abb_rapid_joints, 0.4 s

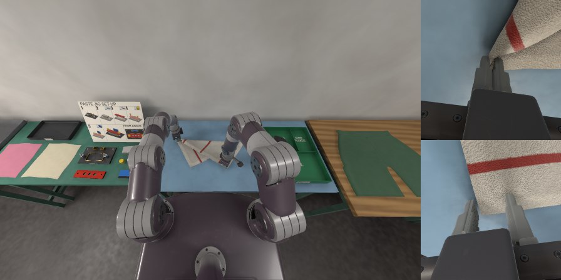R joints -15 43 48 79 -26 8 -19, 406 -107 24, 5 -5 -100, 86 -50 7, 38. L joints 5 78 12 48 0 37 -81, 597 234 31, 7 0 -100, -97 -25 -7, 5. Torso joints 791. Base. Head 0 56. Camera 16 1 876, 56 0 -83, 0 -100 0
T_ROB_R: MoveAbsJ [-15.5,43.5,48.4,78.9,-25.9,7.6,-18.5], vmax, fine, tool0;
T_ROB_R: g_MoveTo 37.7;
T_ROB_L: MoveAbsJ [4.8,77.6,12.3,48.4,0.4,37.4,-80.7], vmax, fine, tool0;
T_ROB_L: g_MoveTo 4.8;
Set_torso [791.5];
Set_base [0.0,0.0,0.0];
Set_head [0.0,55.6];

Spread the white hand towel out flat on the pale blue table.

T_ROB_R: MoveAbsJ [-14.7,47.6,46.2,77.6,-24.8,6.7,-20.3], vmax, fine, tool0;
T_ROB_R: g_MoveTo 19.1;
T_ROB_L: MoveAbsJ [4.8,78.1,12.0,47.9,0.3,37.9,-80.6], vmax, fine, tool0;
T_ROB_L: g_MoveTo 6.6;
Set_base [-0.1,0.0,0.0];
Set_head [0.1,55.7];
